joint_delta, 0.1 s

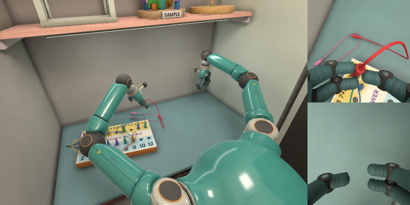R joints 131 81 -83 58 101 -104 89, 601 -455 173, -1 1 -100, 13 -99 -1, 23, tips 0 -21 129, 12 19 131, -12 19 131. L joints 120 52 -50 84 96 -83 61, 613 12 213, 21 -51 -83, -98 -7 -20, 5, tips 0 12 129, 12 -12 131, -12 -7 130. Torso joints 297. Base. Camera -77 373 716, 72 -44 -54, -55 -84 -4

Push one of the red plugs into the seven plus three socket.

R500500500499500499500499t500499499i500500500 L452491554377604496438497t500498499i500503498m500500500
